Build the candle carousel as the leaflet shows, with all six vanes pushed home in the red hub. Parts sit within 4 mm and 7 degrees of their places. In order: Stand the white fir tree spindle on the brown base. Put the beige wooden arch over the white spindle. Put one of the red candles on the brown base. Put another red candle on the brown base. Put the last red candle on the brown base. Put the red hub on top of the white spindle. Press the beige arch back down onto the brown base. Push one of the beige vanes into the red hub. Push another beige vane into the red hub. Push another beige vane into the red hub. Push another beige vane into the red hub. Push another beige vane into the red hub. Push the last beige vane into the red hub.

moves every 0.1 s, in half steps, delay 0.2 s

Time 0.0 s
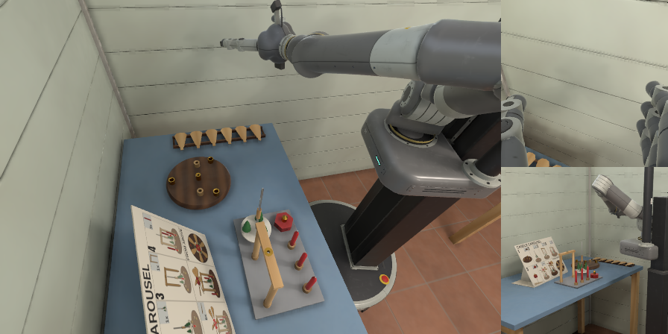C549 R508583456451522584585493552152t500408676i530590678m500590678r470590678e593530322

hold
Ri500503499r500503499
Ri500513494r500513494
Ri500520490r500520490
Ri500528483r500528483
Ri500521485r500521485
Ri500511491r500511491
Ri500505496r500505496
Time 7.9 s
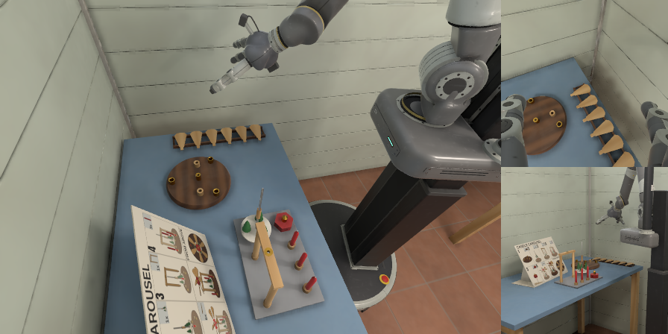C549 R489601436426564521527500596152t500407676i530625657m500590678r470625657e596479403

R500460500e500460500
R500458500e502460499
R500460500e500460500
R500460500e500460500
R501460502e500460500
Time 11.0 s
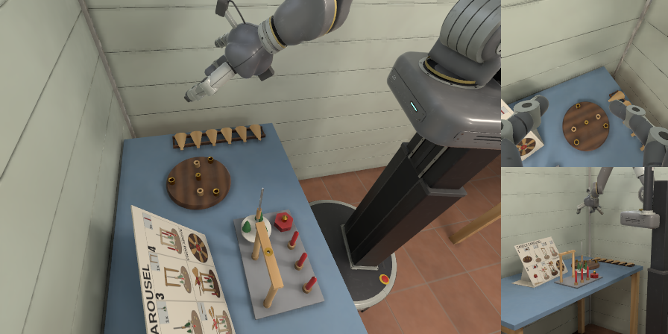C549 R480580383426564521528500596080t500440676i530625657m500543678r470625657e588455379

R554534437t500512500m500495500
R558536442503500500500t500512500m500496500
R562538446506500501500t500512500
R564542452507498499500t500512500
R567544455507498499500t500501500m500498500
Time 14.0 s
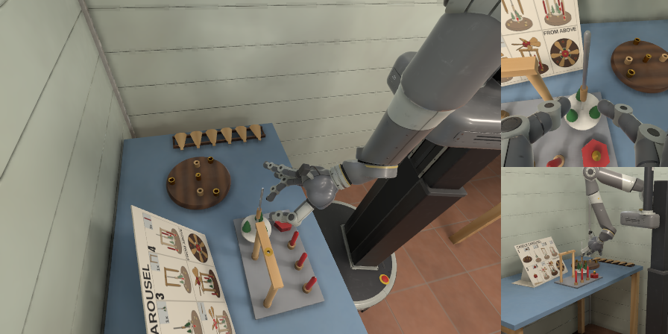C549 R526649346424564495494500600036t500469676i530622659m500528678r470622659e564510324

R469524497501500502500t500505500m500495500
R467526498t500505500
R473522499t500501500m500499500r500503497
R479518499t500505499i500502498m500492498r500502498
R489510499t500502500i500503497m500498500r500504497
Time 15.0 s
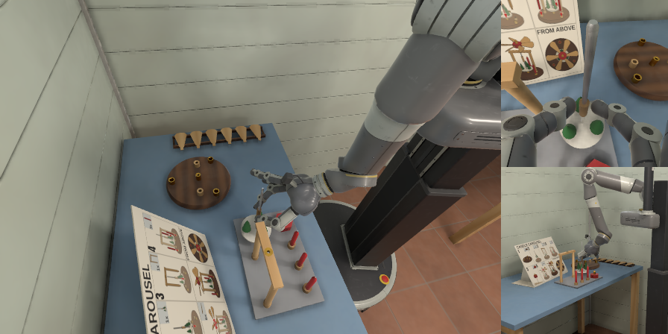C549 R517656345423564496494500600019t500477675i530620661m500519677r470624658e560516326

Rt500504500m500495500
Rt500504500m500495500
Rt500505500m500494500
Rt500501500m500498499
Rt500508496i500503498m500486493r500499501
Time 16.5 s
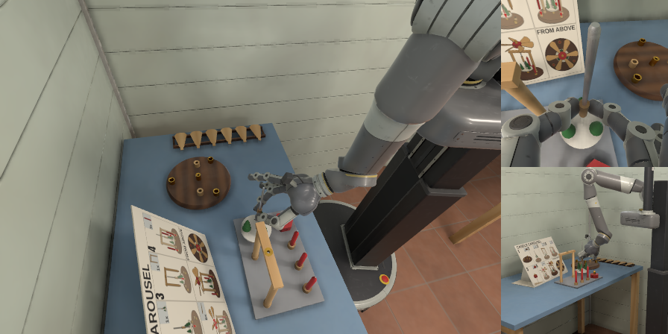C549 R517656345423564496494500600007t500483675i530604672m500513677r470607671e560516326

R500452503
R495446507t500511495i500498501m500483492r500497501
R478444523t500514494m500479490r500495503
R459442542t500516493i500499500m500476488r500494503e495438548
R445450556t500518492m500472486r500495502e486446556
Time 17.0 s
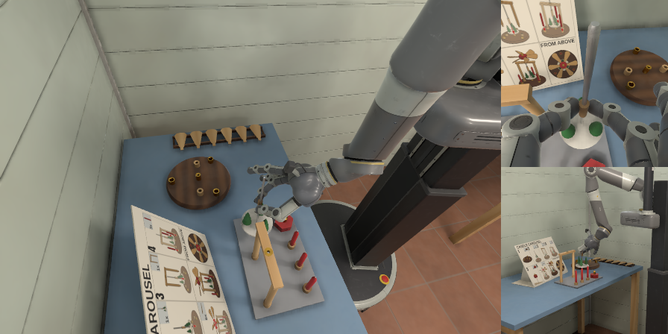C549 R516645346423564495494500600007t500483675i530599675m500513677r470604672e562506329

R436458564t500520491i500499500m500469484
R432464569t500522489i500497501m500466481r500497501
R428470570502502499500r500497501
R428476570
R427480568r500498501e476486559
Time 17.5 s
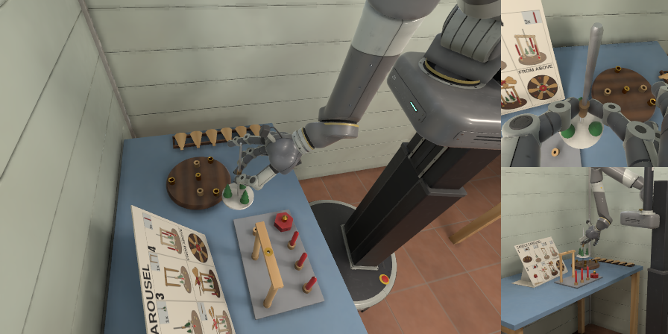C549 R500633363423564496494500600006t500483675i530596676m500512677r470597675e557492345

R426486571e475494554
R426494571e472502554
R428504570e468514552
R428514570e464524551
R434530565e459538547
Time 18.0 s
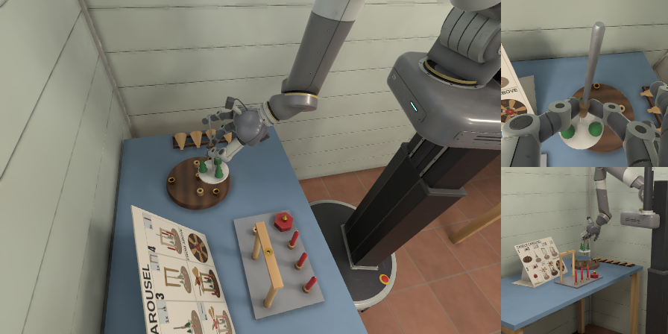C549 R480630382424564497495499600005t500483675i530595676m500512677r470595676e550490361

R443544560e456550541
R463550541e464554525
R481550521
R494534505500502500500
R500516500
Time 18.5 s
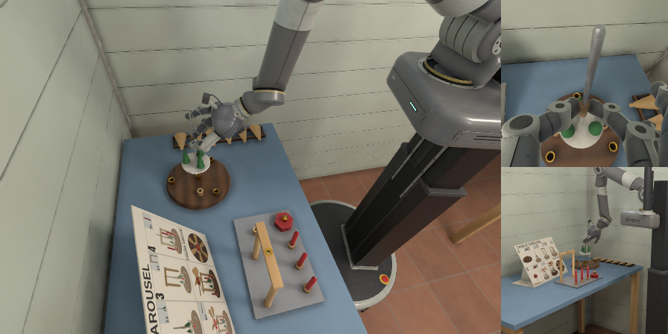C549 R465640397424565496495499600005t500483675i530595676m500512677r470595676e540501373

hold
R502502499
hold
hold
R502498499
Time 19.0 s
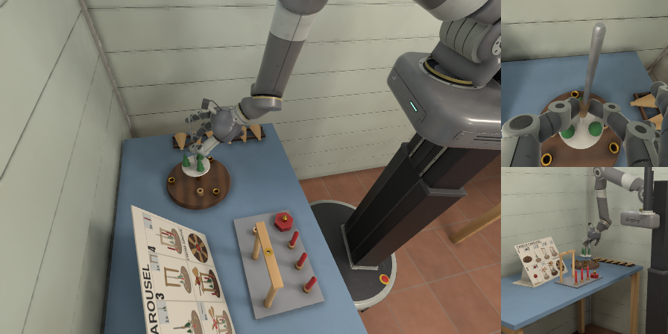C549 R465644398424565497496499600005t500483675i530595676m500512677r470595676e537506373

R502502496502500499500
R503506495
R504508492503500500500
R505508493503500500500
R503508497503500500500
R502510499t500518492m500474485
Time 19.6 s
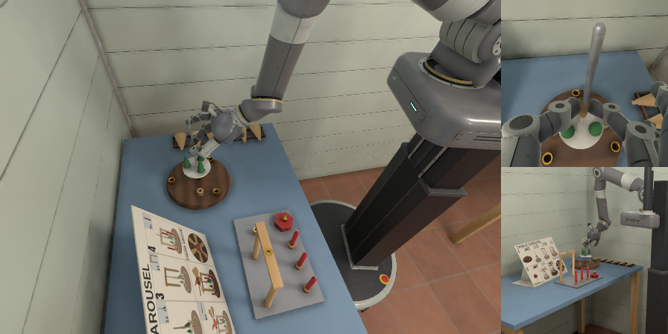C549 R465645396424565498495498600005t500483675i530595676m500512677r470595676e537507372

R500512500t500496503i500523487m500505504r500523486
R500510500t500498503i500530481m500503504r500530481
Rt500500502m500501503
Rt500503501
Rt500504500r500503497
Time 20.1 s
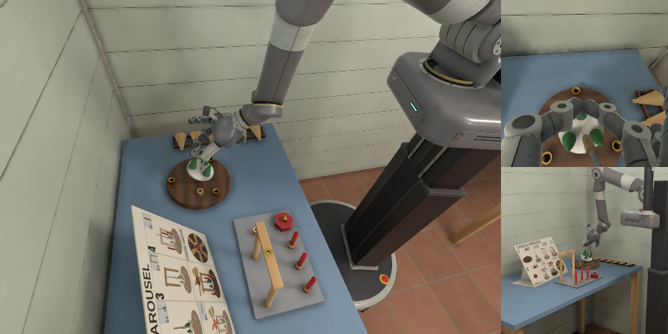C549 R465648396424565499496497600000t500486675i530614666m500508677r470613666e536509370

R500494500t500505500
R500488500t500509496i500499500m500485493r500499501
R500484500t500508496i500491507m500486494r500492506
R501484502t500502499i500489509m500494498r500490507
R501490502t500502499i500496503m500496498r500494505
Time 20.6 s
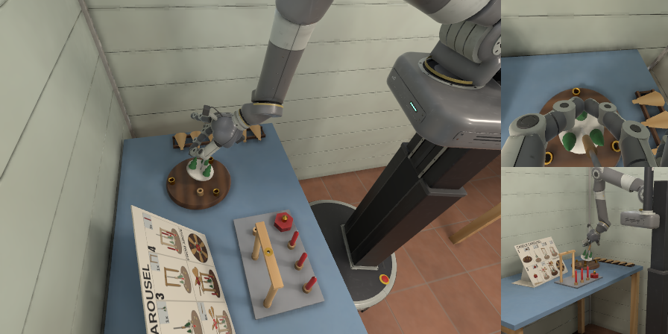C549 R465647396424565499495497600000t500488676i530623659m500508678r470621660e537508371

Rt500502499i500502498r500494504
Ri500504497r500496502
Ri500505496m500496498r500499500
Rr500500499
R496500498t500498499i500505496m500501499r500503498
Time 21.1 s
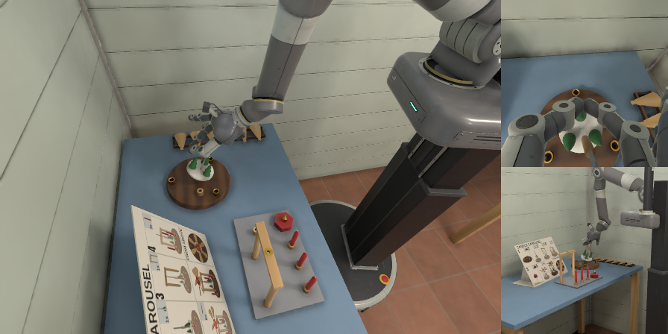C549 R466644396424565499495497600000t500488676i530611668m500507678r470610668e538506371

R490498498t500489500i500508493m500512500r500508494
R489498496t500482500m500520500r500513491
R490498498t500483500i500508494m500520500
R490498498i500506495m500512500r500506495
R489498499t500495500i500506495r500502498
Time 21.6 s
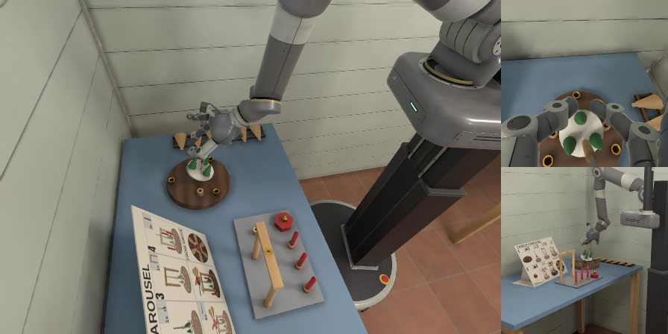C549 R464644395424565499495497600021t500476676i530614666m500521678r470621660e538506371

R487498497i500505496
R489498496r500503497
R490498498i500505496
R490498498i500505495
R487498497r500504496
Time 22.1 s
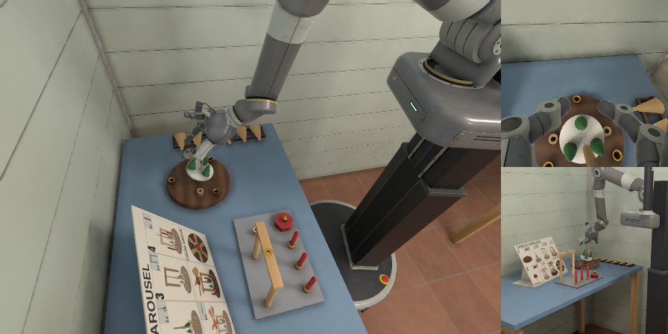C549 R461644395424565499495497600036t500469676i530620661m500529678r470622659e538506371

R487500497i500504496
R490500498i500503497e501504492
R490500498i500503497
R489500496
R487500497i500503497
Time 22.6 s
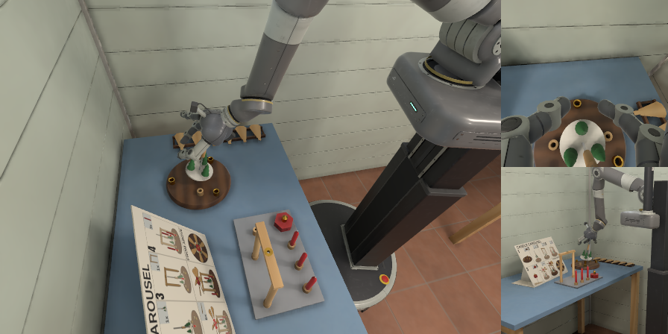C549 R458643394424565499496497600036t500469676i530620661m500529678r470622659e538507370

R489500499i500503497
R490500498i500503497
R490500498i500503497
R489502496
R489502496
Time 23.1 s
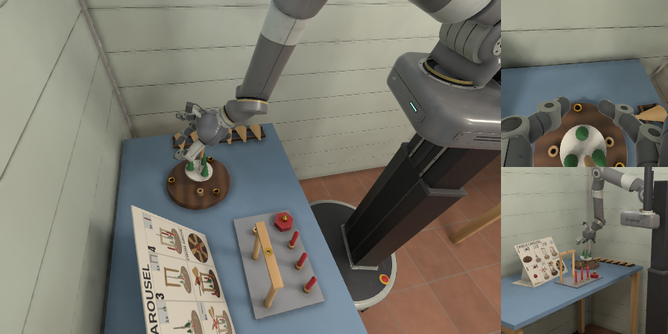C549 R455643393424565499495497600036t500469676i530617664m500529678r470622659e537507370

R490502498
R490500498i500506495
R489500499
R487500497
R490502498i500505496
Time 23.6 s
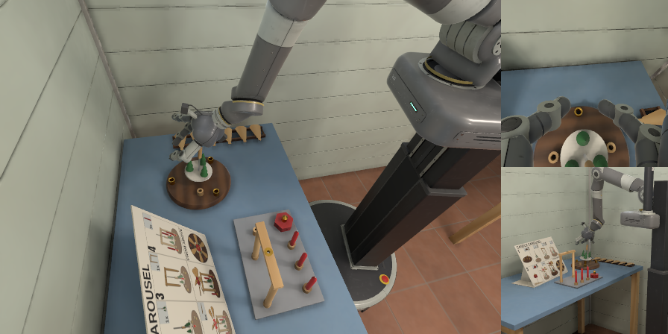C549 R452644393424565499495497600036t500469676i530617664m500529678r470622659e537508370

R490502498i500505496
R489502499i500505496
R492500499i500504496
hold
Ri500503497
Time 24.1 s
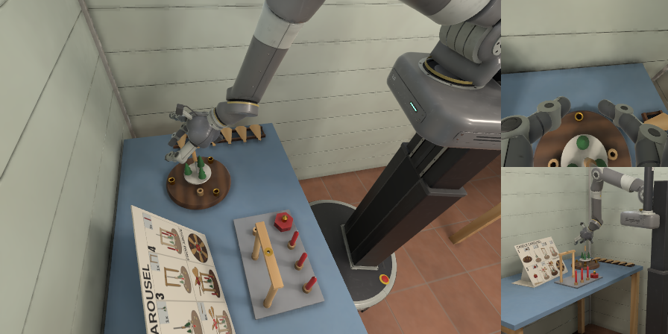C549 R448644392424565499496497600036t500469676i530623659m500529678r470622659e536510370

hold
Rm500501500
R504484502i500504496
R505462503e513468497
R507444505e522452498
R509438505i500503497
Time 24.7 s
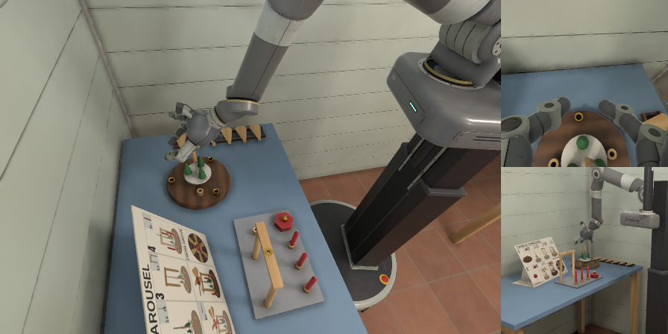C549 R449642392424565499496497600037t500469676i530622659m500529678r470622659e537508371

R511436507
R509434508i500503497
R514436499
R524440488500496497500e538444499
R539448465502490493500i500503497
